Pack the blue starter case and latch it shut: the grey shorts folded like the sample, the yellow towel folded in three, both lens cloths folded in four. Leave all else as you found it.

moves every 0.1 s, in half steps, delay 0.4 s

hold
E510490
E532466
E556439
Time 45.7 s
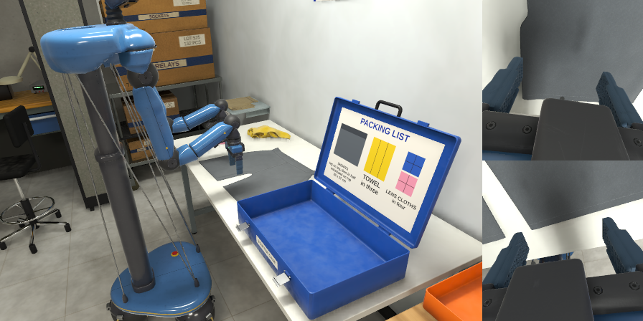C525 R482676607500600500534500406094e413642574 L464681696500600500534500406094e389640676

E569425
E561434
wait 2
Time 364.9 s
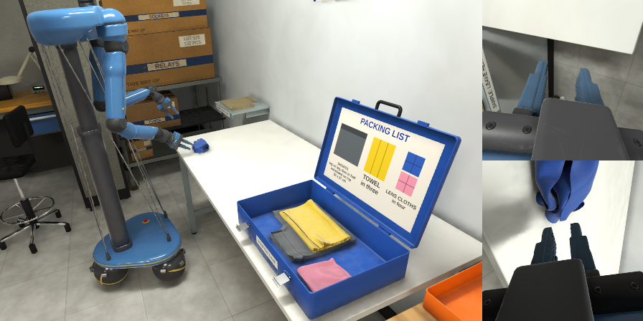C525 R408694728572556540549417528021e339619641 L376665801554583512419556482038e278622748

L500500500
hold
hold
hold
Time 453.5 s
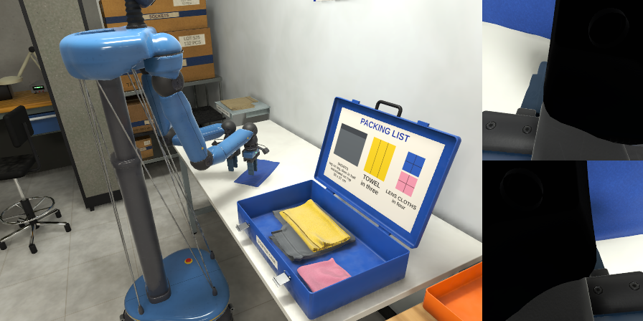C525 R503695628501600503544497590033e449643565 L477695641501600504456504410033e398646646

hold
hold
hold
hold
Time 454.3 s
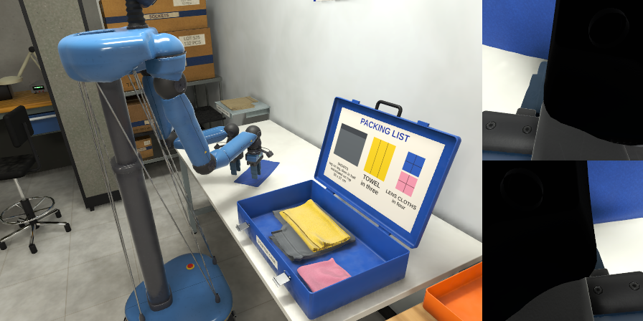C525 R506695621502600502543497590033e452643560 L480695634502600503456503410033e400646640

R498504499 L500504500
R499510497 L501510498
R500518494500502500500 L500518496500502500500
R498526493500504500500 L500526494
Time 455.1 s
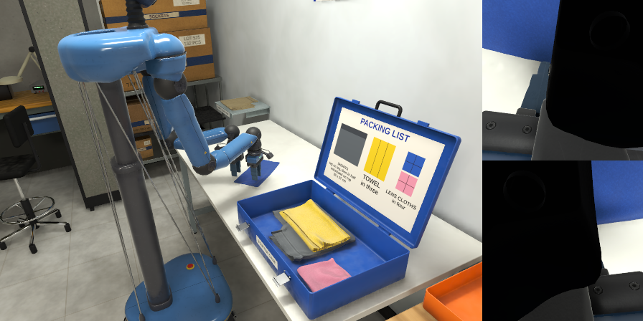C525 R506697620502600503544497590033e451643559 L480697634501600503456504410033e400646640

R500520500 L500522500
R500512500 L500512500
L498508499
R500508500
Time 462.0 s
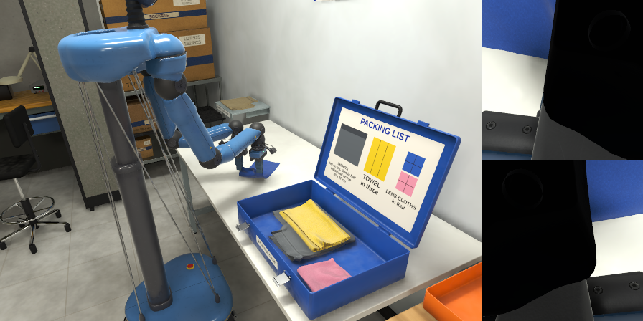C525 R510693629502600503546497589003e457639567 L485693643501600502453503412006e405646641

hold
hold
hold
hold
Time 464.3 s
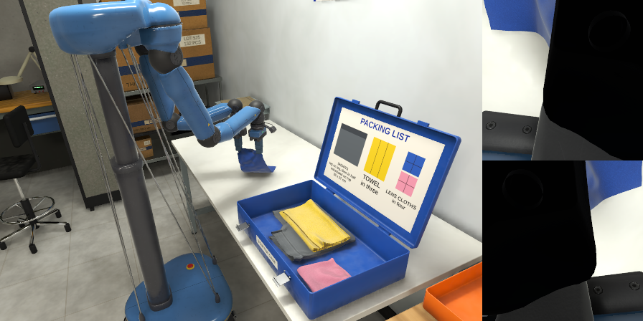C525 R511668631502600503546497589003e458616568 L486668644501600502453503412002e406623641

R502494505503500499500 L502494505503500499500
R506488511505500498500 L506488511505500498500
R513478522509500495500 L512478520511500494500
R520466536514500491500 L516466530516500491500
R523452541520500488500 L520454538519500490500
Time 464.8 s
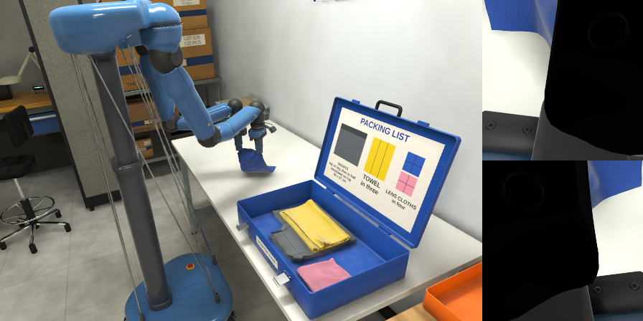C525 R511667631502600503546496589003e458616569 L486667644502600503453503412002e406623641

R523444541522500487500 L523444541522500487500
R520440536524500488500 L520440536525500486500
R513438527524502488500 L516438530524500488500
R506434517522506487500 L511434526522504487500
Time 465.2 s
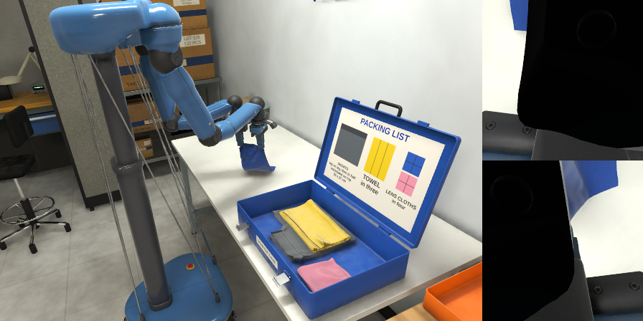C525 R515660638508599514546484588003e459615570 L489660651507599514454516413002e408623641

R503430510522508487500 L509428521522508487500
R502428507520510488500 L508426518521510489500
R504428506520512488500 L509428516520512488500
R505434504517514489500 L510434513517514489500
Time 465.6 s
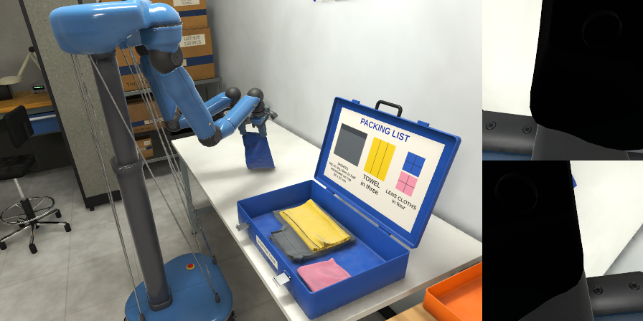C525 R518648644516594529545467583003e459616569 L493648657516594529455533417002e409622641

R504442500513516490500 L513442505514516491500
R506448490510520491500 L515448495510520491500
R506452479507524492500 L518452488507524492500
R505456465505526493500 L522454476507526494500
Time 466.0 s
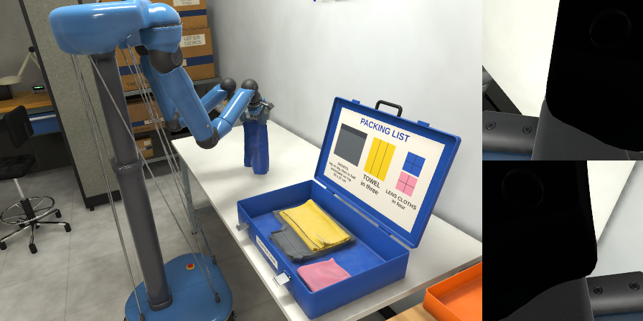C525 R519632645527587541548451573003e457617567 L495632661527587541453549427002e410622640

R507456455505526493500 L523456468505526493500
R509458443505526493500 L527460459505526493500
R511462433504526495500 L532462452507526494500
R512466425504526495500 L533466444507526494500
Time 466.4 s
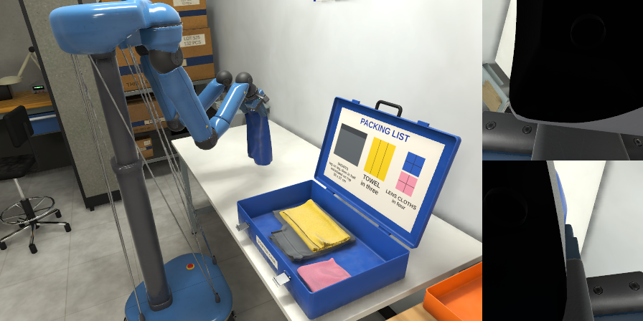C525 R520621642539582541555443561003e455618566 L498621660539582542445557439002e412622640

R513470419505526493500 L535468439505526493500
R511476418505524493500 L533474438505524493500
R508482424504522495500 L530480441504520495500
R507488443501516496500 L522488455501516496500
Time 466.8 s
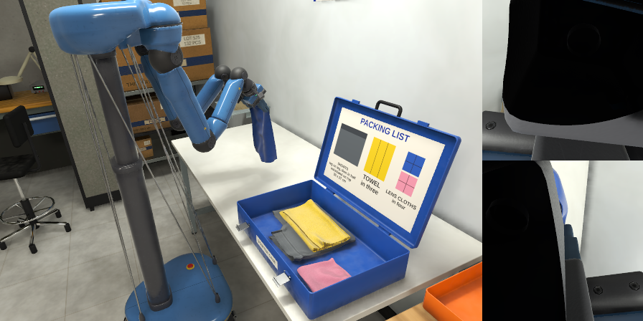C525 R523611627552578535564438545003e453619562 L506611649552578535436563456002e418620637

R505492465501510498500 L515494472501510498500
R502496484 L507498488501504498500
hold
hold
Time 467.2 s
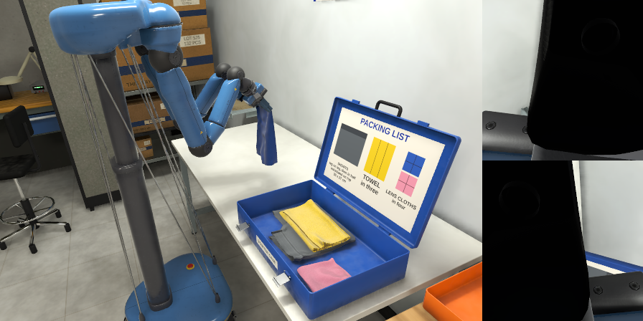C525 R525607610560575528568434532003e450621556 L512607636560575529433567468002e422619633

L500498500500502500500
hold
hold
hold
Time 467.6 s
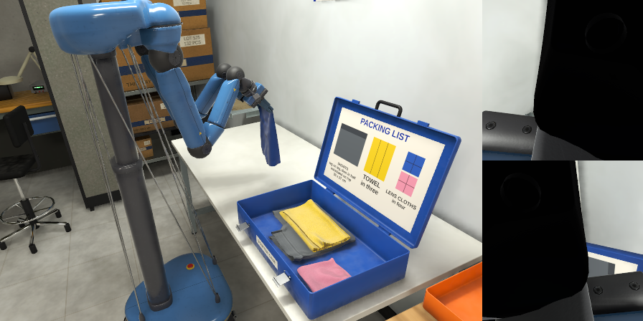C525 R525606608561575527568434531002e450621555 L513606635561574528433567469002e423619633

hold
hold
hold
hold
hold
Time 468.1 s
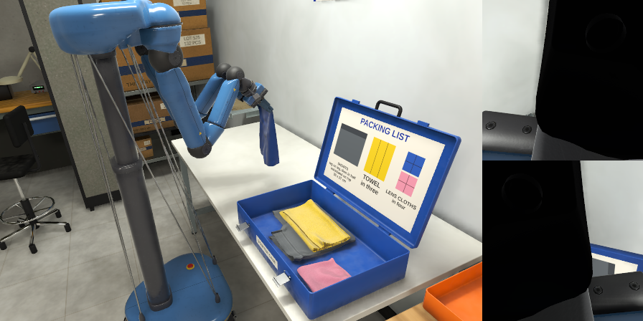C525 R525606608561575527568434531002e450621555 L514606634561574528432567470002e423619633

hold
hold
B500499500
B500496500
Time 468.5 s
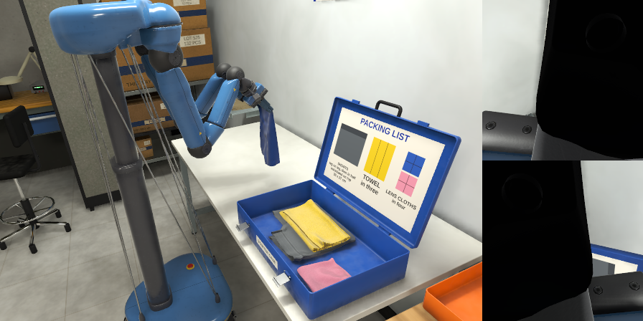C525 R525606608561575527568434531002e450621555 L514606635561574528432567470002e423619633

B500492500
B499487500
B499482500
L500500494 B499478500
B498474500
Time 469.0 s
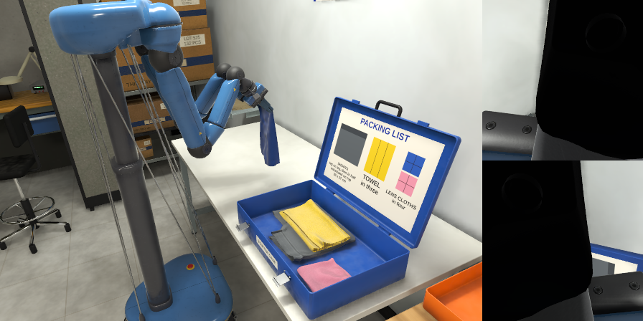C525 R525606608561575527568434531002e450621555 L514606634561574528432567470002e423619632

B498470500
B498466500
B498462500
B498458501
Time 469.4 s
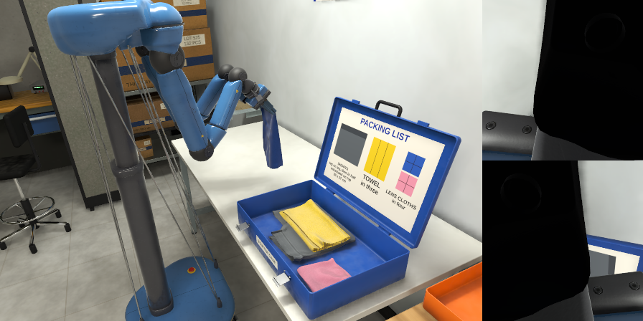C525 R529606598561575527568434531003e453621545 L517606624561574528432567470002e426619622

B498456501
B497453500
B497450500
B497447500
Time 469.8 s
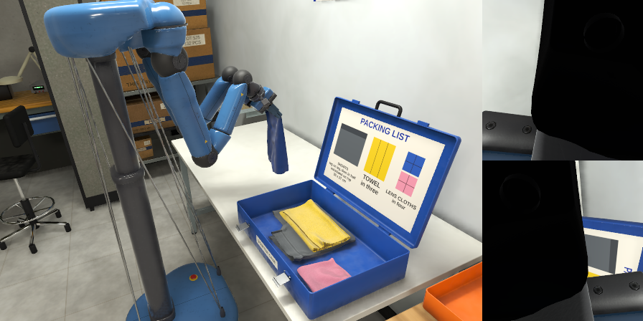C525 R534606583561575527568434531003e459621529 L522606609561574528432567470002e431619607

B497446500
B497445500
B497444501
B497442501
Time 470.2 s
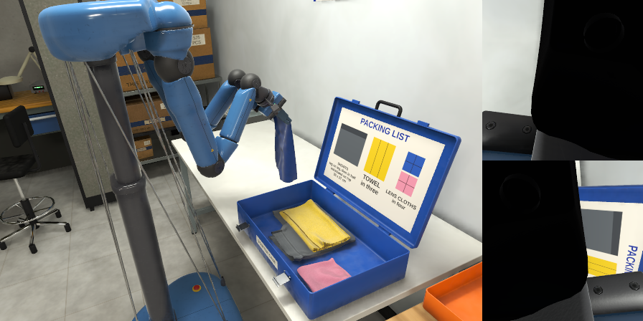C525 R540606564560575528568434531003e464621514 L529606590561574528432567470002e437619591

B496441500
B496442500
B497442500
B497442500
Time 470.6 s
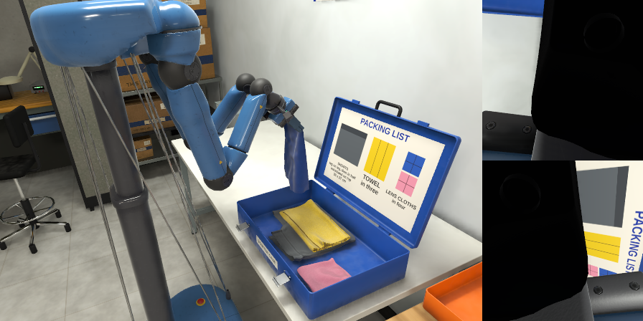C525 R548606541560575528568434531003e472621490 L537606567561574528432567470002e445619568

B497444500
B497445501
B497446501
B497449500
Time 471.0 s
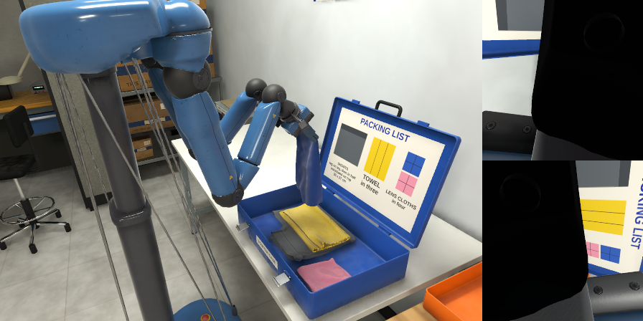C525 R557606516560575528568433531003e481621466 L545606542561574528432567470002e453619543

B497452500
B497453500
B498456500
B498460500
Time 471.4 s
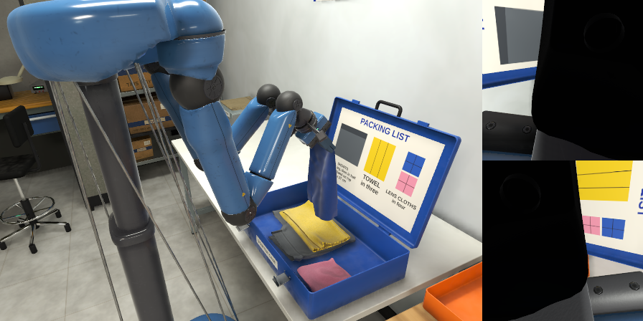C525 R566607491560575528568434531003e491621437 L554606517561574528432567470002e463619515

B498464500
B498467500
B498471500
B498476500
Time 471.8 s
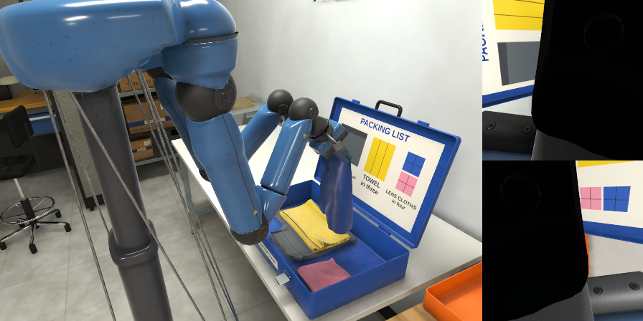C525 R571606474560575528568433531003e496621423 L560606500561574528432567470002e468619500

B499480500
B500484501
B500488501
B499493500
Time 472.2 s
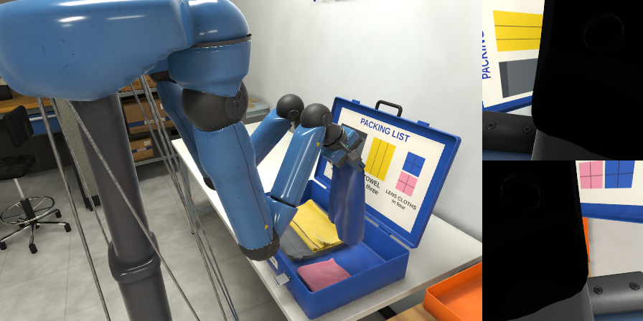C525 R576607459560575528568434531003e501621406 L565606485561574528432567470002e473619484

hold
hold
hold
hold
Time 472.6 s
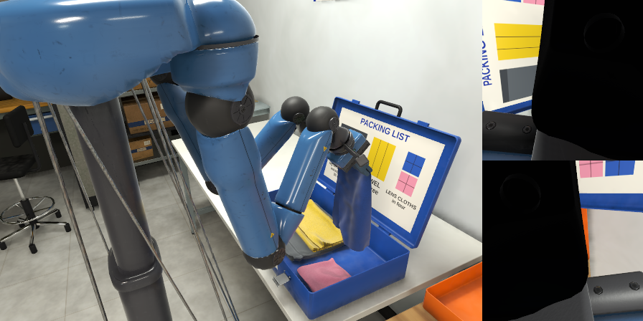C525 R578607454560575528568434531002e503621401 L567606480561574528432567470002e475619479

hold
hold
hold
hold
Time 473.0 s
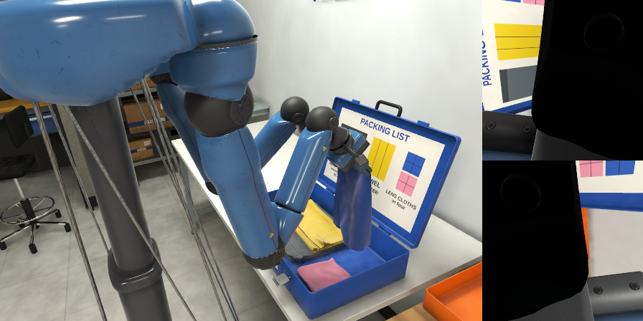C525 R578606455560575528568433531003e503621401 L566606481561574528432567470002e475619479

hold
hold
hold
hold
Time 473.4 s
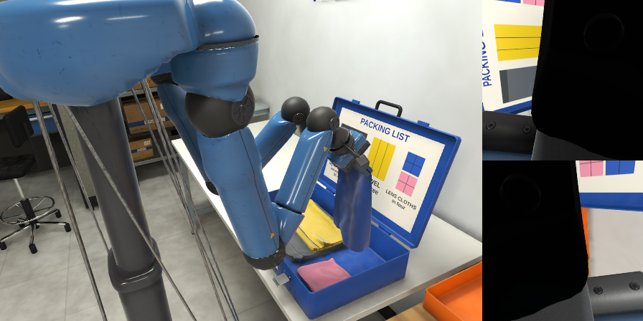C525 R578607455560575528568434531003e503621401 L566606481561574528432567470002e475619479

hold
hold
hold
R500502500 L500502500
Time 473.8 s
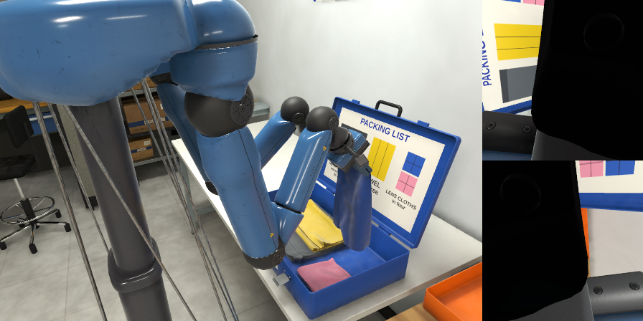C525 R578606455560575528568434531002e503621401 L566606481561574528432567470002e475619479

R500514500e500514500 L500514500e500514500
R500530500e500532500 L498530499e500532500
R500542500e498542499 L500542500e497542501
R500544500e497542497 L500544500e497542501
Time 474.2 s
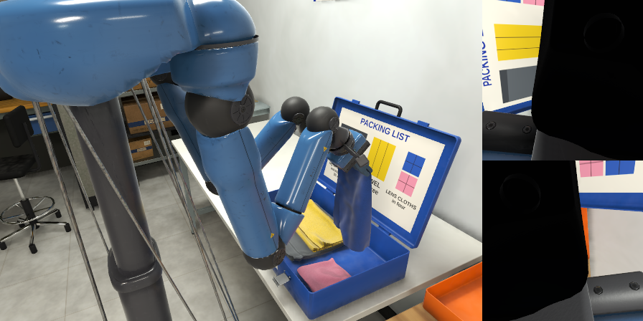C525 R578607455560575528568433531003e503621401 L566606481561574528432567470002e475619479

R500540500e500540500 L500540500e500540500
R498528499e505536504 L500528500e505534498
hold
hold
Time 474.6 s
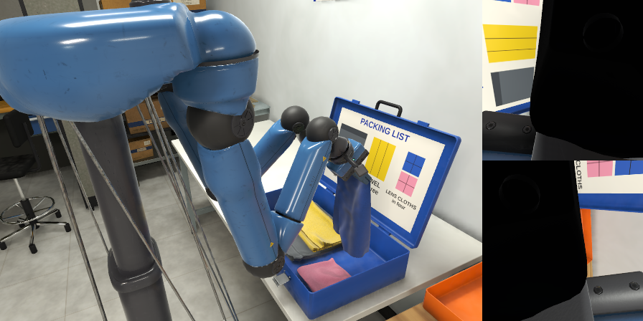C525 R578614455560575528568434531002e503627401 L566614481561574528432567470002e475625479

hold
R500502500 L498502499
hold
hold
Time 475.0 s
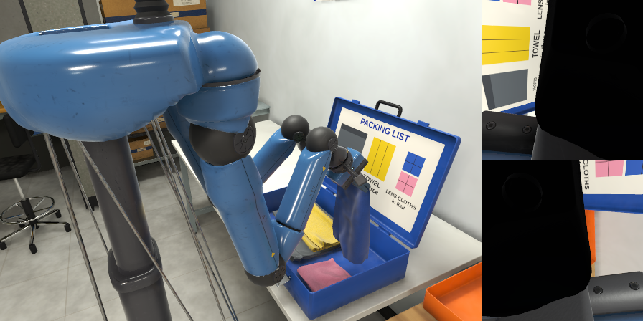C525 R578619455560575528568433531003e503634401 L566619481561574528432567470002e476631479

hold
R500504500499500502500 L500506500499500502500
R499512497499500504500 L501512498499500504500
R500524494497502507500 L501524496497502507500
R502534490496504509500 L503534493496502511500
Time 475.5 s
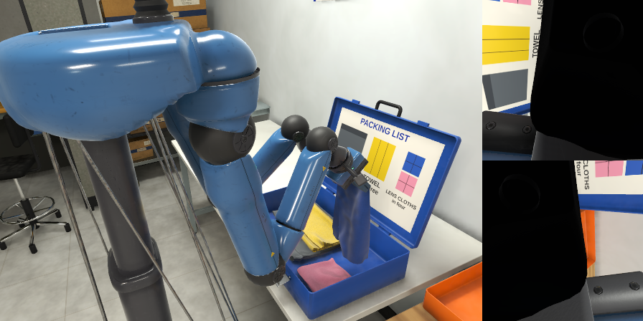C525 R578619455560575528568434531002e503634401 L566619481561574528432567470002e475631479

R504542489495504513500 L504542491495502513500
R504548489494502515500 L506548491494502515500
R502544490495502513500 L506546491493502512500
R502538490496502511500 L504538491494502510500
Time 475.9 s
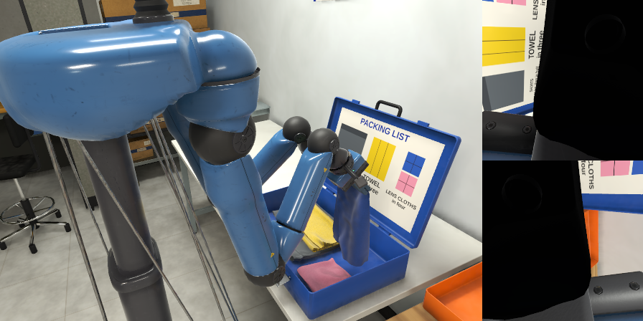C525 R578622454558577527570436532003e503634401 L566622480559576527430565469002e475631479

R500526494497502507500 L500526494496502509500
R500514496499502504500 L500514496498502506500
R499506497
R500502500499500502500 L500502500
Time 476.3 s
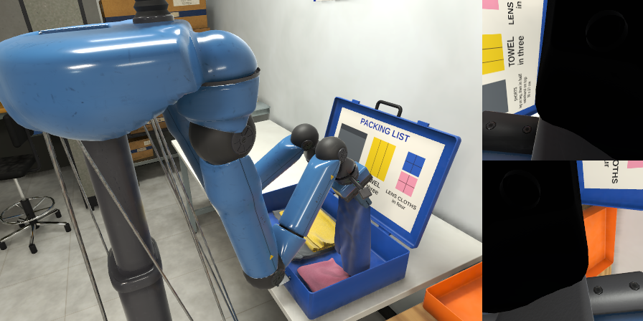C525 R579633452550584522577446533002e502634399 L568633478550584522423555467002e476631480

hold
hold
hold
hold
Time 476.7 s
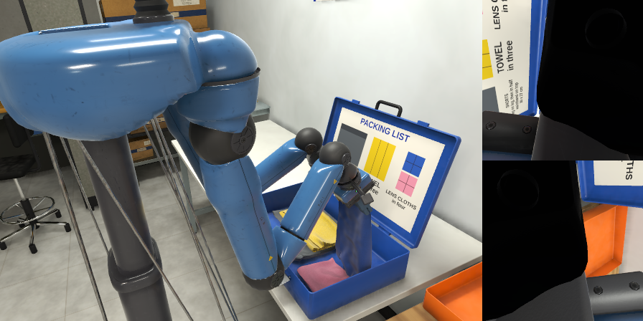C525 R579636451548586520579448533002e502634399 L568636477548586520421552467002e476631480

hold
hold
R502500501 L502500501
R506504502 L506504502499500502500
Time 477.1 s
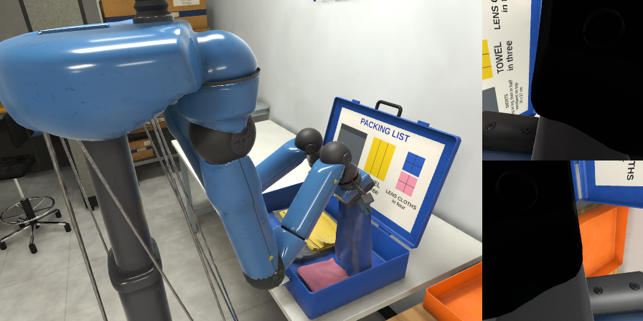C525 R579636451547586520579449533002e503634399 L568636477548586520421552467002e476631480

R511510504499500502500 L511508504
R517514507 L517512507499500504500
R520516508497500503500 L522516509
R522518509497500503500 L524518510499500504500
R524518510499500504500 L524520510498500506500
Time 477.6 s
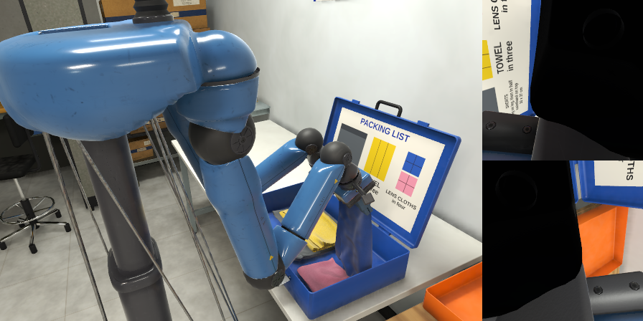C525 R580637451547586520579449533002e503634399 L569637478547586520421551467002e477631480

R524518510499500504500 L524518510
R524518510499500504500 L524518510499502504500
R524518510499500504500 L524518510499502504500
R522516509499500504500 L522516509499500504500
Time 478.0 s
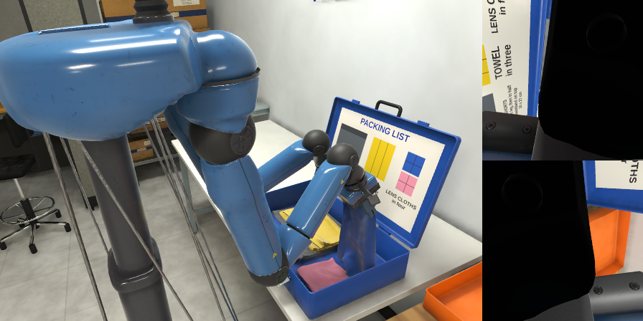C525 R585640453545587518580451534002e507633401 L574641480544588519419548466002e481629481

R519512507499500504500 L518514509499500504500
R513508505 L513508505
R507506503 L507504503
hold
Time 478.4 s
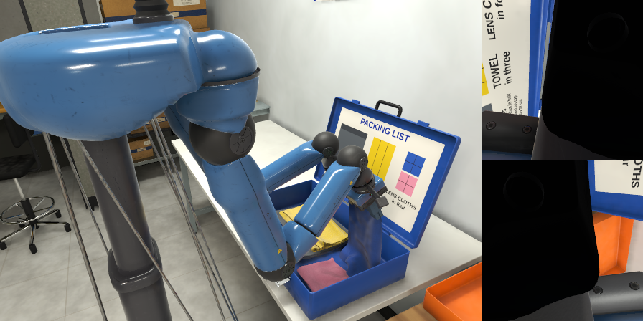C525 R590645455542589517582454535002e510632404 L579645482542589517417545466002e484628481

hold
hold
L500500500
hold
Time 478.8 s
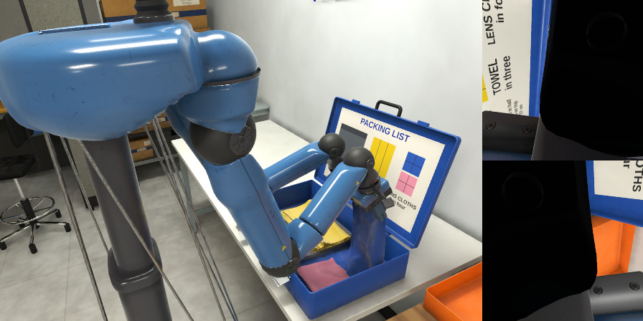C525 R593647457541590517583456535002e512631404 L582647483541590517417544466002e486627482

hold
hold
hold
R496492499 L496492499
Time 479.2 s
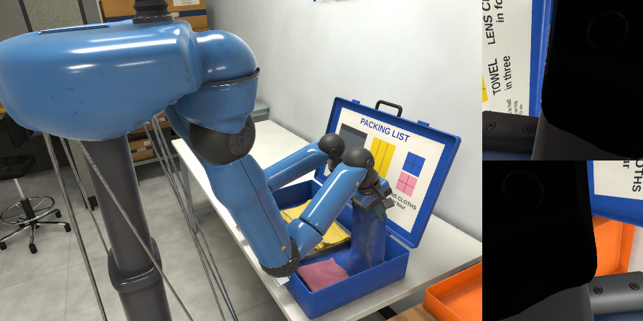C525 R593647457541590517582456535002e512631404 L582647483541590517417544466002e486627482

R493484497501502498500 L493484497501498498500
R487470495505502493500 L485470494503498493500
R481458493506500490500 L480458492504500489500
R476446490505500487500 L477446488505500487500
R474438490505500487500 L474438490506500485500
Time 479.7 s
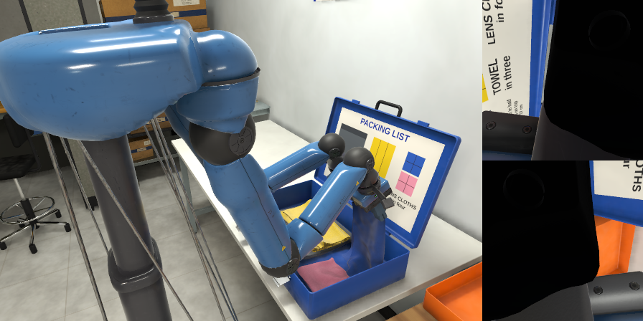C525 R593646456541590517582455535002e512631404 L582646483541590517417544466002e486627481

R474436490506500485500 L474436490507500483500
R476438490507500483500 L478438491507500483500
R480444492507500483500 L480444492506500485500
R483450493505500487500 L483452493505500487500
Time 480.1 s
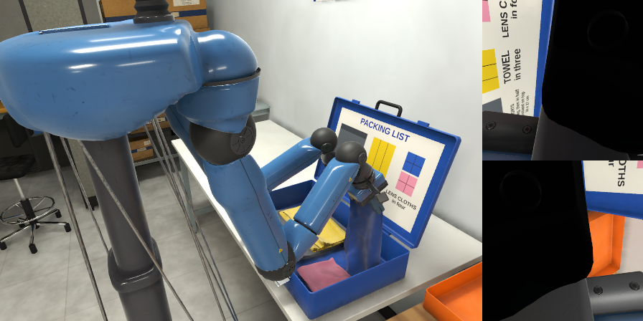C525 R588635455549585520578447532002e508632403 L577636481549585520422553467002e482629480

R489466496504500491500 L489464496504500491500
R494480498502500494500 L493478497502500494500
R498490499 L498490499
hold
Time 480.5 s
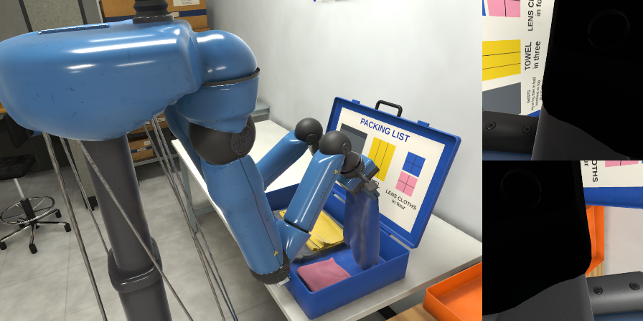C525 R584624453558578524572438530002e506633401 L573624479558578524428562470002e480630479

R500500500
hold
hold
hold
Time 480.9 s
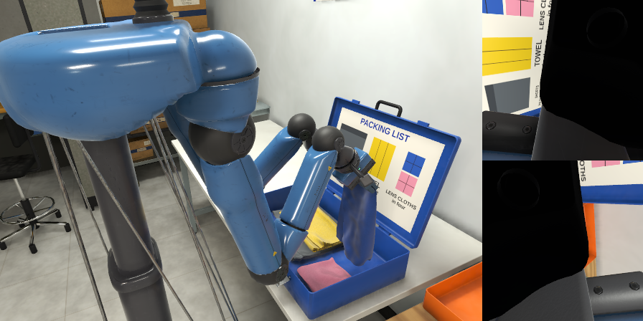C525 R582618452561575526569434529002e505633402 L571618478561575525431566471002e479630478

R500490500e498492499 L498490499e500492500
R500474500e498476499 L500474500e500476500
R500460500e500462500 L500460500e500462500
R498454499e500458500 L498456499e501458498
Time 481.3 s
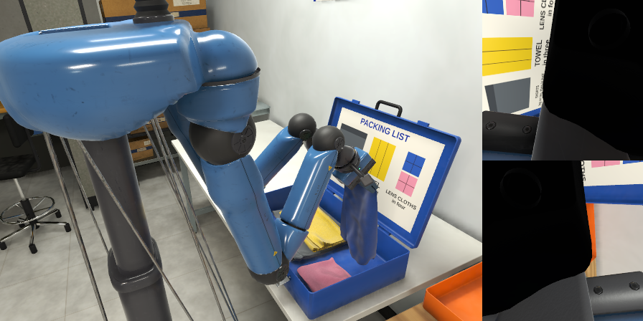C525 R582618452561575526569434529002e505633402 L571618479561575525431566471002e479630478

R498456499e500458500 L498456499e501458498
R500466500e495462496 L500464500e496462500
R500482500e495478496 L500482500e496478500
hold
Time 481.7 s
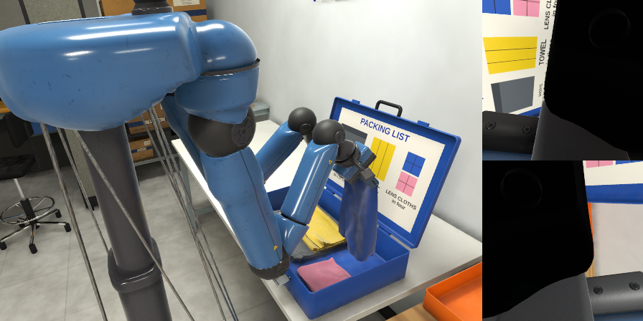C525 R582612452561575526569434529002e506626402 L571612479561575525431566471002e480622478

hold
hold
hold
hold
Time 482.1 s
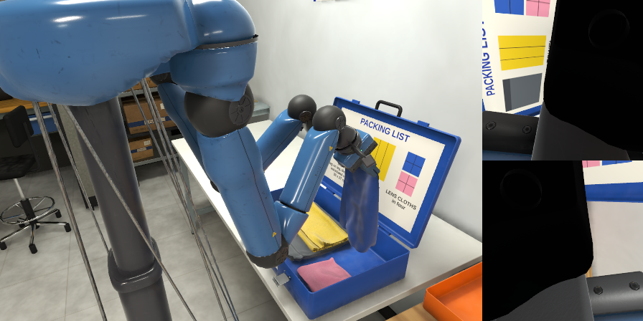C525 R582606452561575526569434529002e505621401 L571606478561575525431566471002e479617478

hold
hold
hold
hold
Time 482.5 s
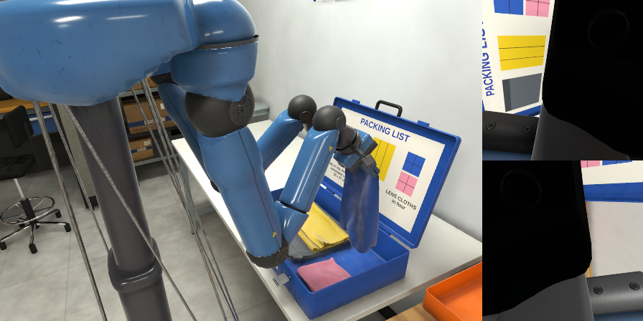C525 R582606452561575526569434529002e505621402 L571606478561575525431566471002e479617478

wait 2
B500502500
B500506500
B500511500
B501516500
